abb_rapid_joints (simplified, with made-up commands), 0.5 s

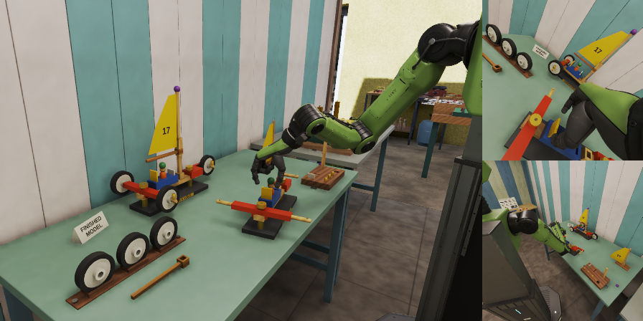R joints 6 31 110 -94 58, 469 -390 149, 0 -1 -100, 57 -82 1, 29, tips 15 16 124, 15 77 125, 6 43 74, -10 40 66. Torso joints 741. Base. Camera 1012 298 493, -52 -80 -31, -84 54 3
MoveAbsJ [5.6,31.3,109.7,-94.5,57.9], v10, fine, tool0;
g_MoveTo 29.2;
Set_thumb [15.3,16.0,124.0];
Set_index [15.1,77.1,125.3];
Set_middle [6.4,43.4,74.0];
Set_ring [-9.9,40.2,65.8];
Set_torso [741.5];
Set_base [0.0,0.0,0.0];

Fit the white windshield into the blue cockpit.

MoveAbsJ [15.9,22.5,112.1,-102.4,38.8], v200, fine, tool0;
g_MoveTo 29.0;
Set_thumb [15.4,15.7,124.0];
Set_index [15.2,77.1,125.2];
Set_middle [6.4,43.5,74.0];
Set_ring [-9.9,40.4,65.1];
